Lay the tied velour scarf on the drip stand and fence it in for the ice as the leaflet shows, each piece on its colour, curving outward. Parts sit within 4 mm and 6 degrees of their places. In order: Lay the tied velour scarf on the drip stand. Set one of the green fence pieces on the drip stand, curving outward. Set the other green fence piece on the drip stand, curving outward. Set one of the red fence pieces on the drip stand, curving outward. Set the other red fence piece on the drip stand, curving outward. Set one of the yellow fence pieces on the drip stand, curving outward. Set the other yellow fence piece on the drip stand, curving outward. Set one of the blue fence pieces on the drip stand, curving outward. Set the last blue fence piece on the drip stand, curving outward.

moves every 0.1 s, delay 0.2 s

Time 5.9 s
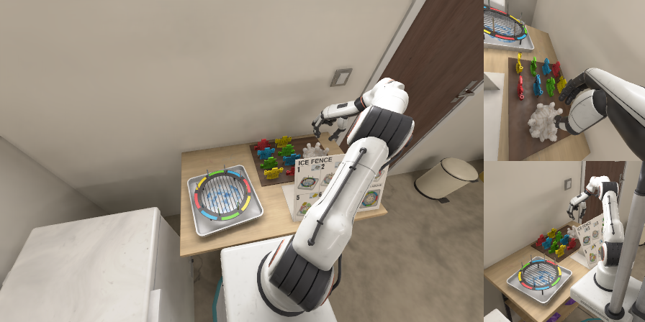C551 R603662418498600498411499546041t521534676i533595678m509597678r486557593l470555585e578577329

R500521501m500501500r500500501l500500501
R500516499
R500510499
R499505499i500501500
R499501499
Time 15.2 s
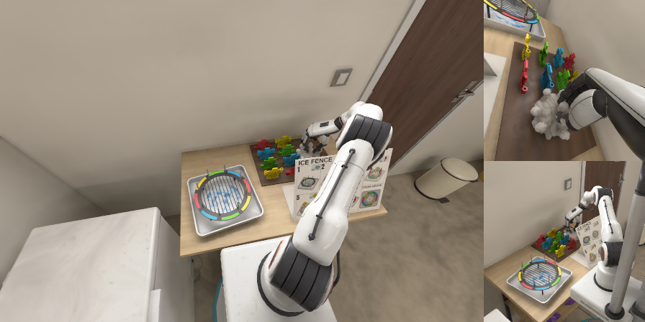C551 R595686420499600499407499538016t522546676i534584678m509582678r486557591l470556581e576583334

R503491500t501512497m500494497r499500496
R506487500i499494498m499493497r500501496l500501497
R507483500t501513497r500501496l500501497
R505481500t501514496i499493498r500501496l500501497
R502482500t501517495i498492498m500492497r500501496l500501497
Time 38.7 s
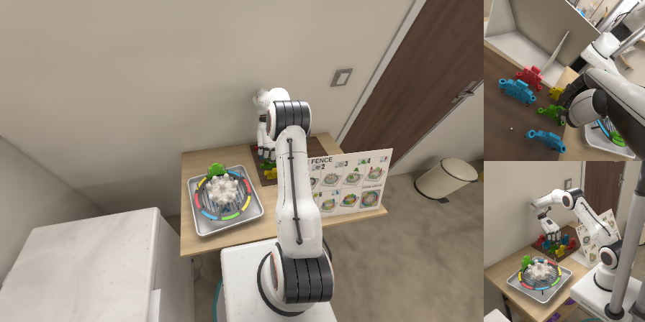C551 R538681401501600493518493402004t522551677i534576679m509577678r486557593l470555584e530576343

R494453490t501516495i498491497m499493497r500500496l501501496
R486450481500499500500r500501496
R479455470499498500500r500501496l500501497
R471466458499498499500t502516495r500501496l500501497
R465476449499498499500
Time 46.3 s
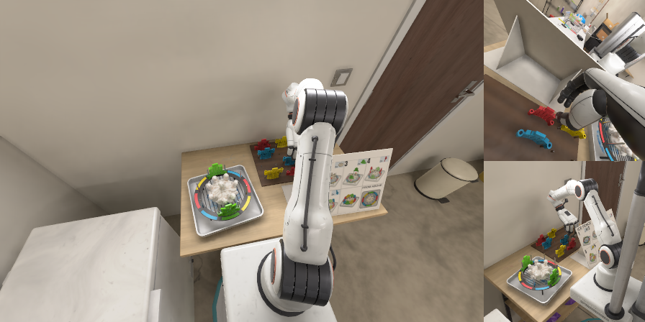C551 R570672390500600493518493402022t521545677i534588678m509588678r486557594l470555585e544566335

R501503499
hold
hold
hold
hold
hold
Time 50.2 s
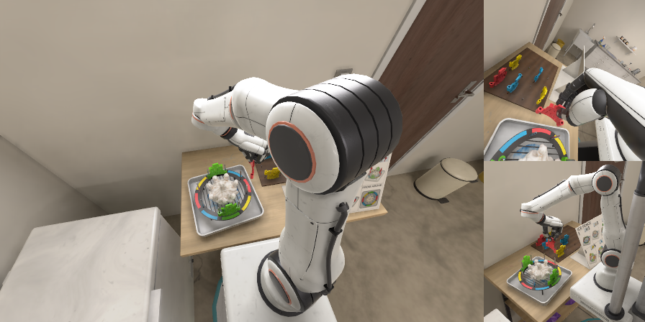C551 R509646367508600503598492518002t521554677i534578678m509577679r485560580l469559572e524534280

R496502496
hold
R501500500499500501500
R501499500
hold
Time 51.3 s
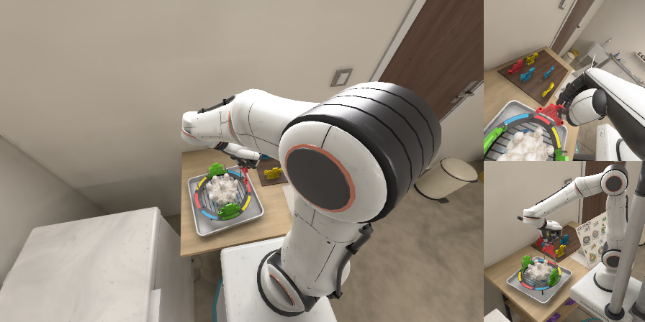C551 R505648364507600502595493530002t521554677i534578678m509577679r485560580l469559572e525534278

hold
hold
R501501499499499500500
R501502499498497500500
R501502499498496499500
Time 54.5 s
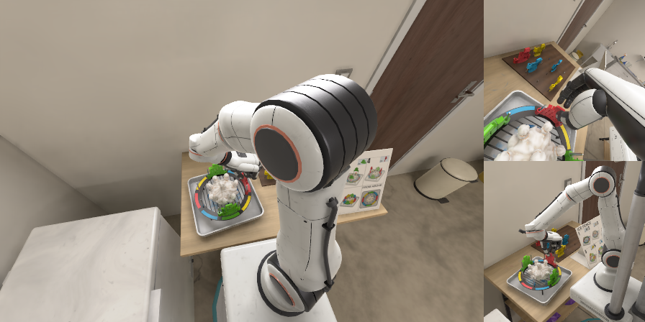C551 R505665363508600501593493535020t521546677i534587678m509587678r486558586l469557576e520535284

R505493512499493499500r500500503l500500502
R510499523500487500500r500500503l501500503
R513500534500481500500r500500503l501500502
R518499546500474501500r500500503l501500502
R521499554501469501500l500499501
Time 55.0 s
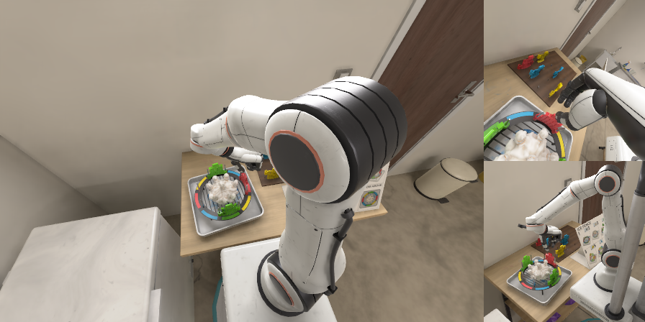C551 R508659371507600501587493549021t521545677i533588678m509588678r486557591l469556583e523535283

R524499558502468501500
R523498558502467501500
R521498554502469502500l501500500
R520498550503472502500
R517498539503479501500
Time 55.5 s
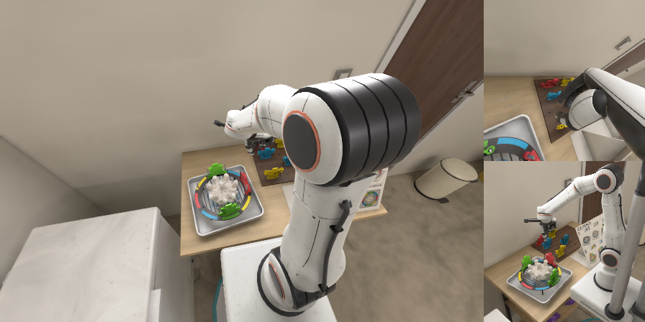C551 R518660401504600501546497589021t521545677i533588678m509588678r486557594l469555584e528536289

R513497528503485501500
R510496522503488501500
R509496520503489501500
R508497518503491501500
R508498515502492500500
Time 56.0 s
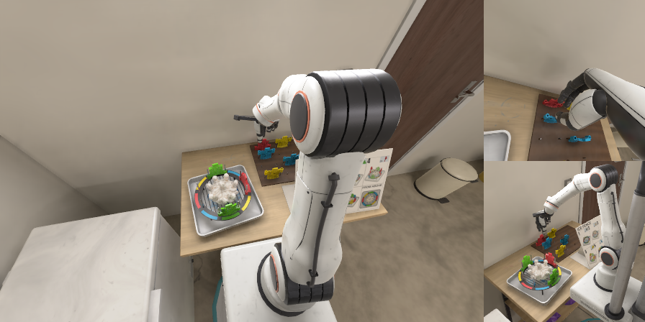C551 R525660419501600503513497599021t521545677i533588678m509588678r486557594l470555584e531539299

R507499512501493500500
R507499512501494501500
R506500511501494501500
R506503512501493501500
R505508512501493500500
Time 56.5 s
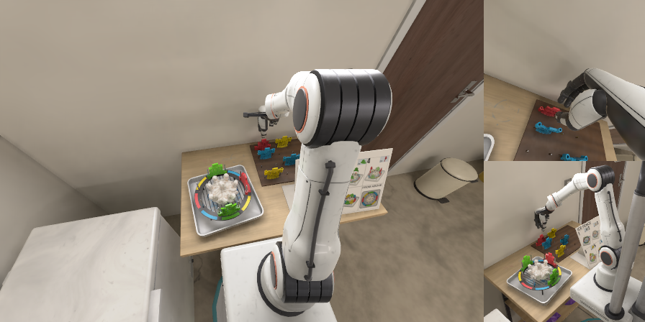C551 R528659427500600504499496600021t521545677i533588678m509588678r486557594l470555584e534541305

R506518512501493500500
R505526512501493501500
R504527510500494501500
R503523507501496500500
R502515503501497500500
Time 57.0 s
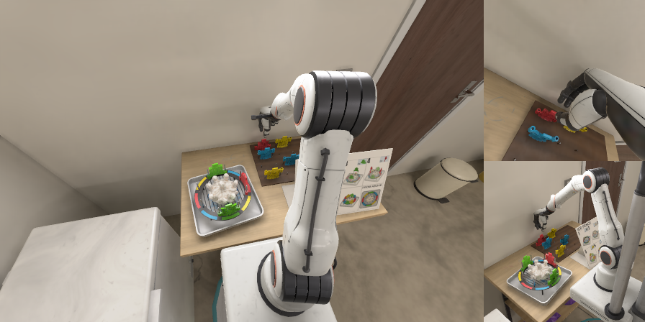C551 R531669434498600505485495599021t521545677i533588678m509588678r486557594l470555584e537548316

R501508500
R500502500
R500501499
R500500499
hold
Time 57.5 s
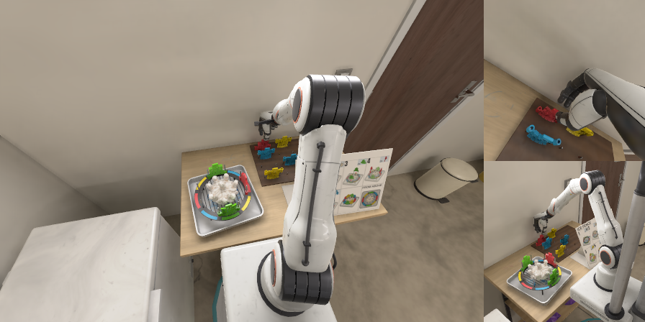C551 R531675436498600505481495598021t521545677i533588678m509588678r486557594l470555584e537550319

hold
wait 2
R499498498
hold
hold
R500500499
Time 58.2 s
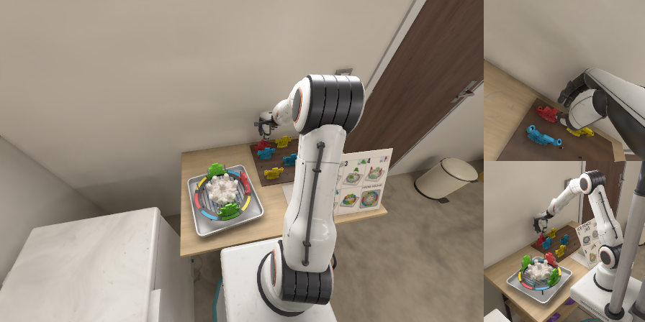C551 R531675436498600505482495598021t521545677i533588678m509588678r486557594l470555584e537550319

hold
hold
R501502499
R501506499t500503500i500497500m500497500
R501512499t500505500i500494500m500495500
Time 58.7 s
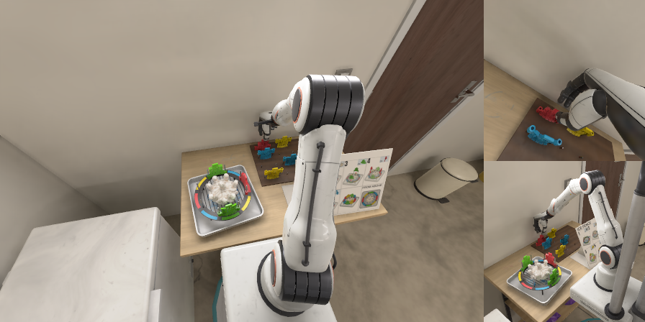C551 R531675436498600505481495598021t521545677i533588678m509588678r486557594l470555584e537550319

R500516499m500495500
R500514499t500504500i500494500m500495500
R500508499t500504500i500494500m500495500
R501502499t500504500i500494500m500495500
Rt500504500i500494500m500495500
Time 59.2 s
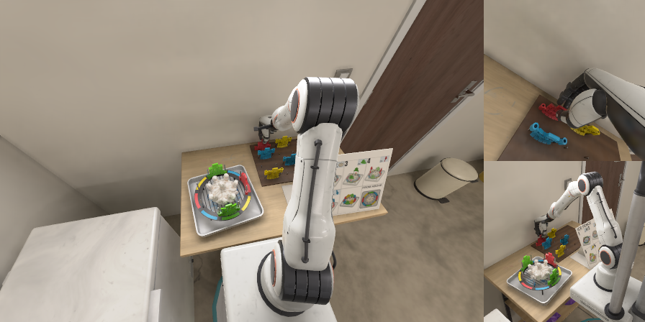C551 R531682436498600505481495598006t521552677i534579679m509579678r486557594l470555584e538553323

R500500499t500501500i500498500m500499500
R500499499t500506498i499496498m500498498r500500499l500500499
R500492499t501512496i498495497m499496497r500500496l500500496
R500481499t502516495i498493497m499493497l501501496
R498465498500501500500t502515495r500500496l501501496
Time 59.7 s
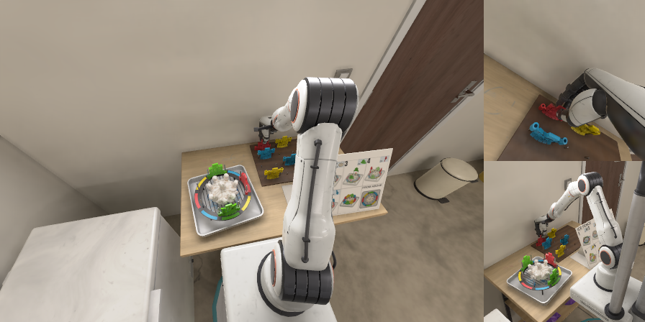C551 R531681435498600505481495598003t521553677i534577678m509578678r486557593l470555583e538552322

R496454495500502500500i499492497m500493497r500500496l501501496
R492452491500504500500r500500496
R489456487500506500500r500501496l501501497
R486470484500507500500r500501496l500501497
R484483482500507500500
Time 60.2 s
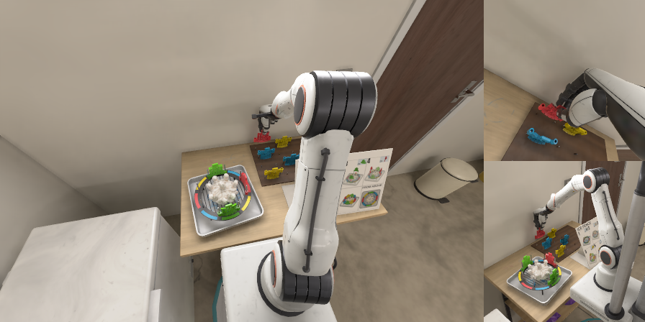C551 R528660432498600506488494599002t521554676i534576678m509577678r486557586l470557577e535543309

R483491481499508500500r500501496l500501497
R484492481499508500500
R483492481499508500500
R482491480499508500500r499502498l500501499
R481490478499509500500
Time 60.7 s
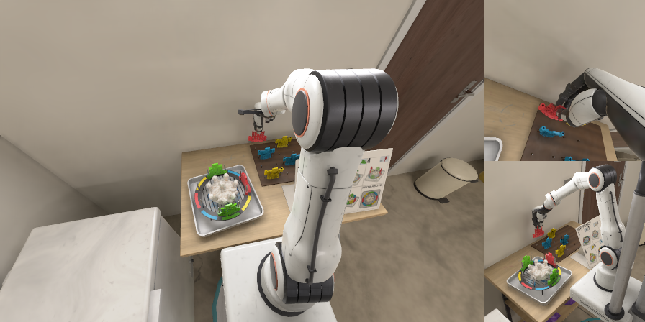C551 R520654423499600506503494600002t522554676i534576678m509577678r486559581l469558573e531538298

R478490474499510500500
R474491470499512499500
R470491465499515499500
R465491460499518500500
R460491454499520500500
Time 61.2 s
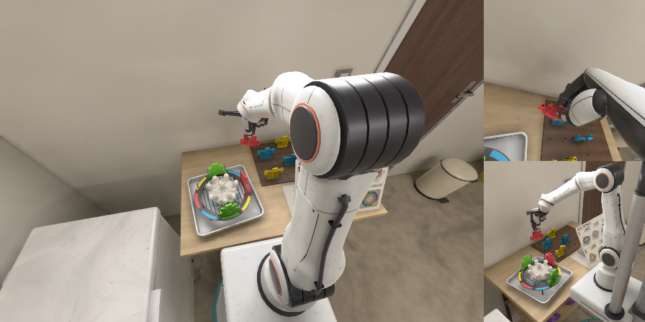C551 R508649408501600506525494597002t522554676i534576678m509577678r485560580l469559572e528535285

R457492451499521499500
R456493449498522499500
R455495448497523500500
R455497447497523500500
R455498447497523500500
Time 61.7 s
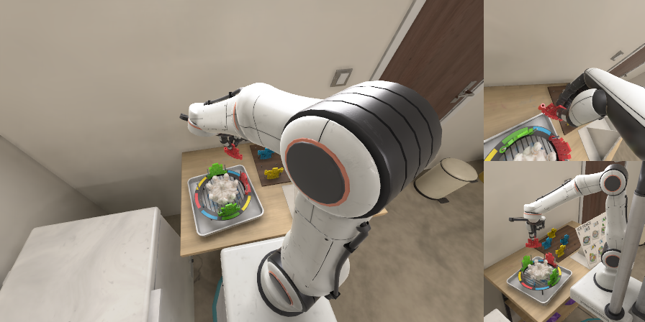C551 R485644383504600508562492578002t522554676i534576678m509577678r485560580l469559572e524534279

R455499447497522500500
R457502449496522500500
R459504452496521500500
R465507458497518501500
R474511467497513501500
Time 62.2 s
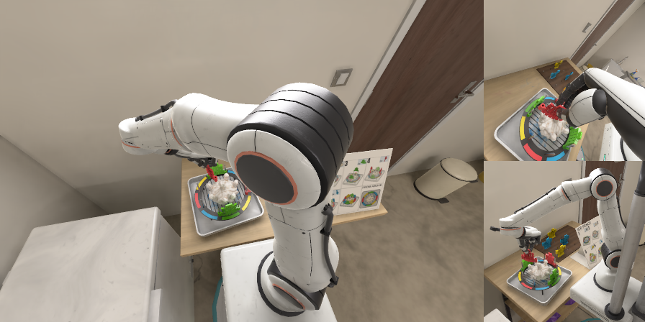C551 R462643356507600506588491546002t522554676i534576678m509577678r485560580l469559572e509538283

R484512478497509501500
R492509488497505501500
R498505495
R500502497
hold
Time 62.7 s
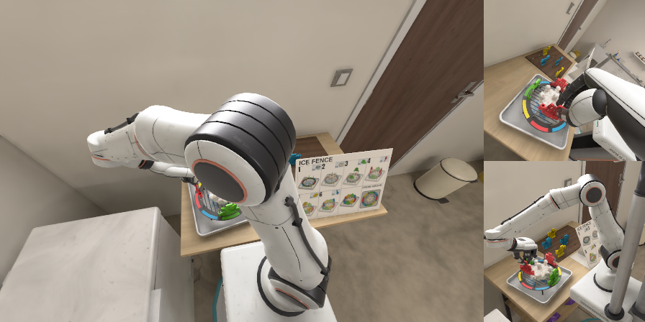C551 R454647346508600503594491532002t522554676i534576678m509577678r485560580l469559572e501541284

hold
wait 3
R502500500
hold
hold
hold
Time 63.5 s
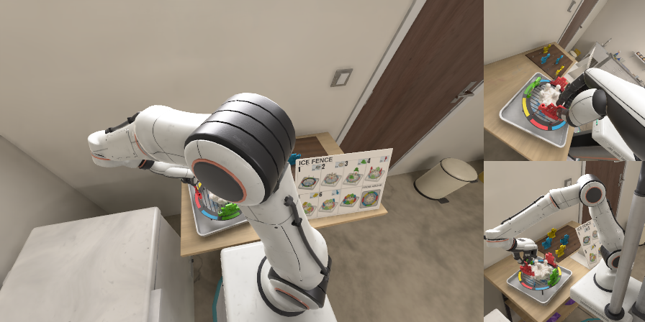C551 R454648346507600502594492532002t522554676i534576678m509577678r485560580l469559572e501541285

R501500500499501500500
R501502501499502500500
R501503501499502500500
R501503501499502500500
R501504500
R501507499
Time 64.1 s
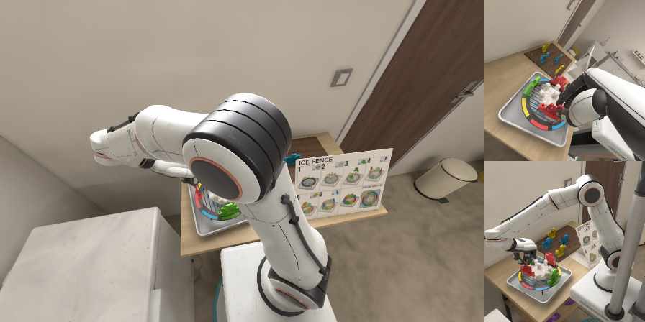C551 R454649346508600501595493530002t522554676i534576678m509577678r485560580l469559572e499542286

R501511499
R501515500
R502521500
R502526499500500501500
R501529499
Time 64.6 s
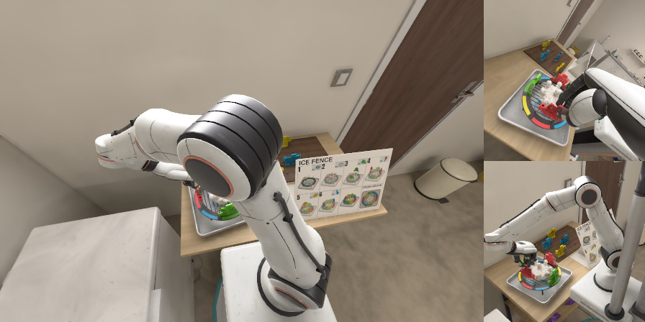C551 R454655346508600500595492529002t522554676i534576678m509577678r485560580l469559572e496544288

R501526500
R501518499
R501509499
R501503499t503515495m499493496r500501499
hold
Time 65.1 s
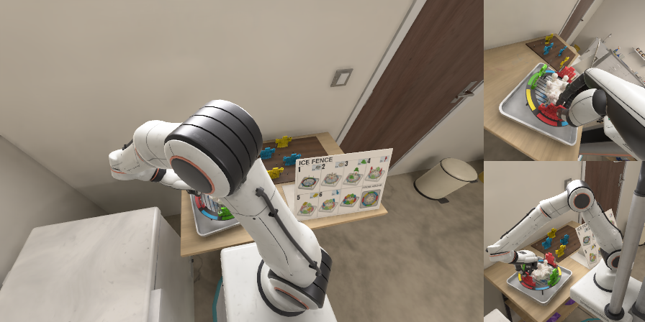C551 R454668346507600500595493529002t522554676i534576678m509577678r485560580l469559572e492547290

hold
R501500500t502511496i498494498m499494497
Rt501504499i499498499m500498499
Rt500499500i500501500m500501500
Rt500499500m500502500
R501498500t500498500i500502500m500502500
R501496500t500498500i500502500m500502500
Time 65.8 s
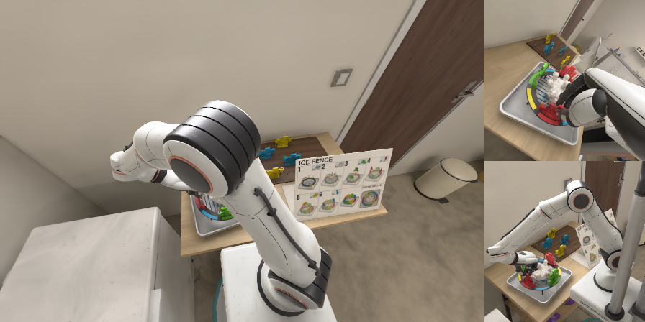C551 R454669346507600500595493529005t521552677i534578678m509579678r486561580l469559572e492547290

R502491499t500495500i500507500m500506500r500499502l500499502
R502485499t500494500i500509500m500507500
R501479500t500496500i500507500m500506500r500497508l501497507
R501477501t500498500r500498506l501499504
R504484505500498500500l501498507
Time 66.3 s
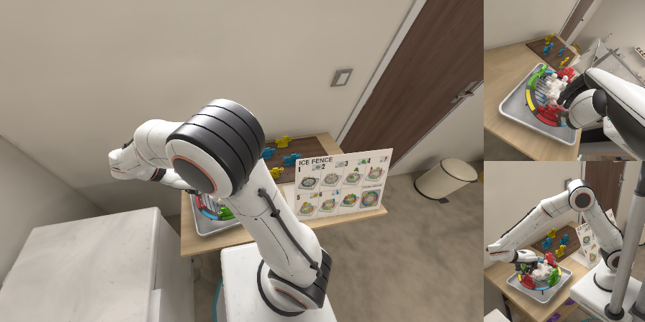C551 R454664346507600500595493529018t521546676i534586678m509586678r486560582l469558574e494545289

R508494511500496500500r500500503l501499506
R514499521499493499500r500500503
R521499532500490500500r500500503
R528499542500486501500r500500503
R534498548501484500500r500500503
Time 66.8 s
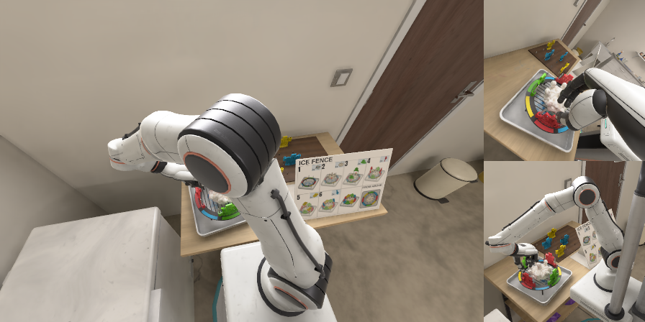C551 R458659353507600500593493537021t521546676i534587678m509587678r486558590l470556584e500543289

R538498551501482500500l500500501
R540498551501482500500r500500502
R543499550502482501500
R544499549502481501500
R546498547502481500500
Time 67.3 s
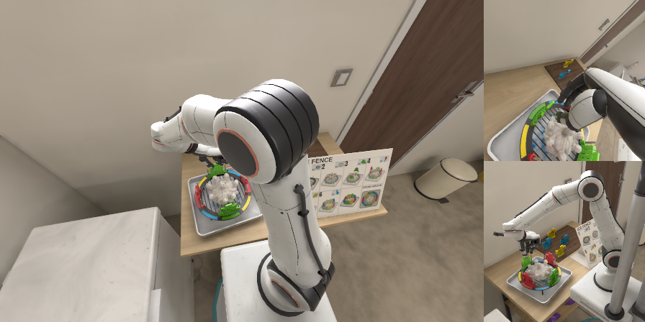C551 R477659380506600500576496564021t521546676i534587678m509587678r486558593l469556585e511539292

R548498545503482500500
R550498543503482501500
R551498541503482501500
R551498540503482500500
R550498537503483500500
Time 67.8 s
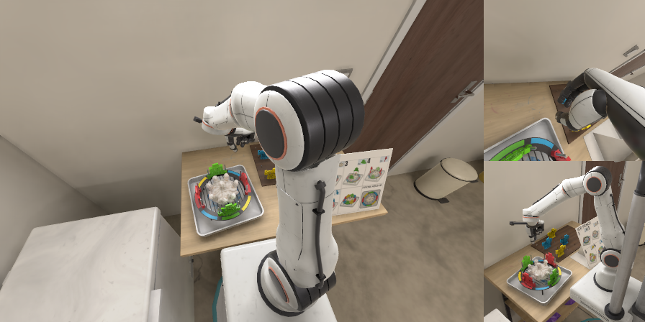C551 R502659405503600502549497587021t521546676i534588678m509587678r486558594l469556585e522538295

R546498531502485500500
R540498525502487501500
R534497521502489501500
R529497517503492500500
R526497514502493500500
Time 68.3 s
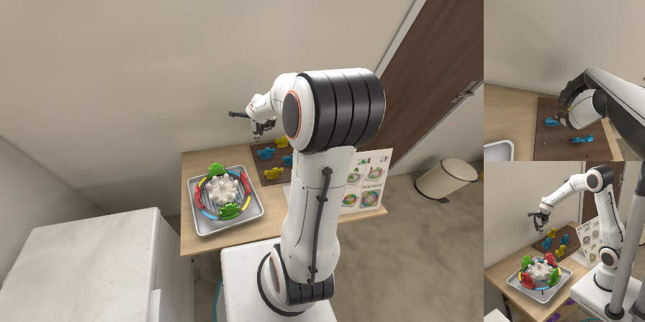C551 R526660423501600503519497598021t521546676i534588678m509588678r486558594l469556585e531540302

R524498512502494500500
R522498511502494500500
R520499510501494500500
R520499509500495500500
R521499509500495500500
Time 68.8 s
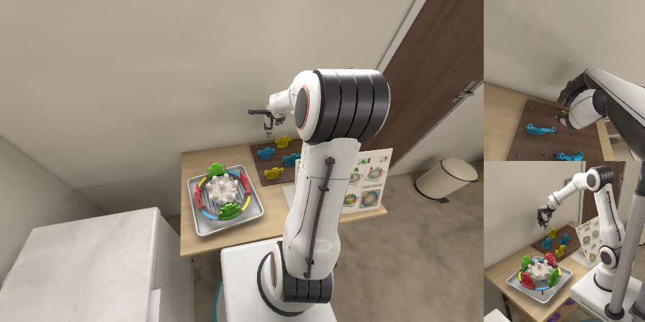C551 R537659430500600505508495600021t521546676i534588678m509588678r486558594l469556585e536542307

R522500509501494500500
R525504510501492500500
R528511512501492500500
R530520513501492500500
R529526511501491500500
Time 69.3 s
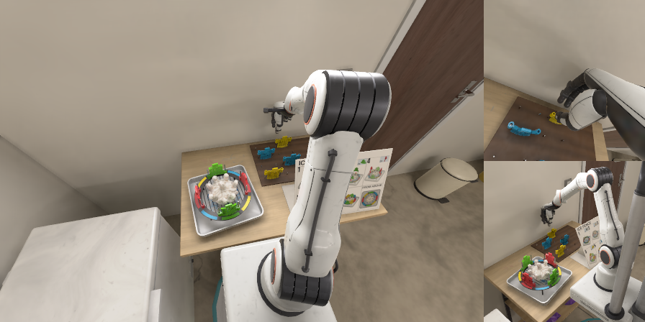C551 R549661436499600505495495600021t521546676i534588678m509588678r486558594l469556585e542547314

R525526509501492501500
R518521506501495501500
R509513503501498500500
R504507501
hold
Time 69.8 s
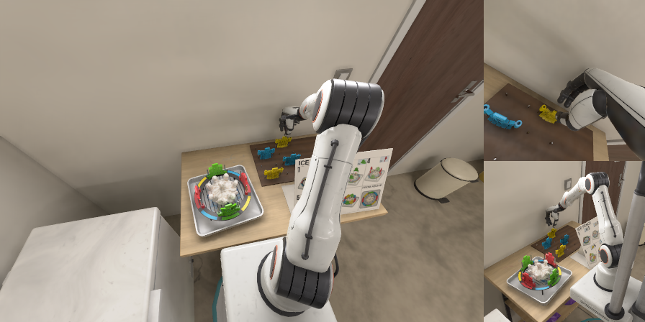C551 R561673441497600505482495598021t521546676i534588678m509588678r486558594l469556585e550556324

R500501499
hold
R499499498500499500500
hold
R500499499
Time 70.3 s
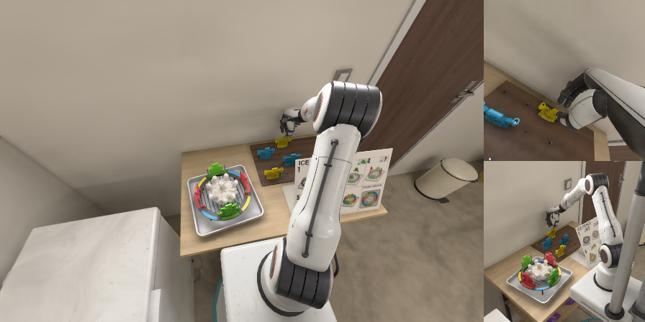C551 R562675442497600505482494598021t521546676i534588678m509588678r486558594l469556585e550556324

R500501499
R499503499
R499507499t500504500i500495500m500496500
R498513499
R499516498t500504500i500494500m500496500
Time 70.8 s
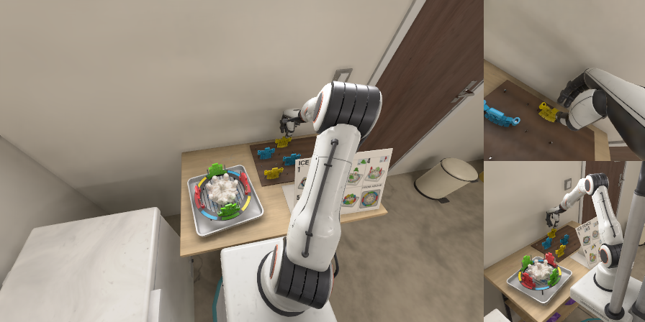C551 R562676442497600505482494598021t521546676i534587678m509587678r486558594l469556585e550557325

R499512498t500504500i500494500m500496500
R500506499t500504500i500494500m500496500
R500502499t500504500i500494500m500496500
Rt500504500i499494499m500495500
Rt500499500i499499499m500495500
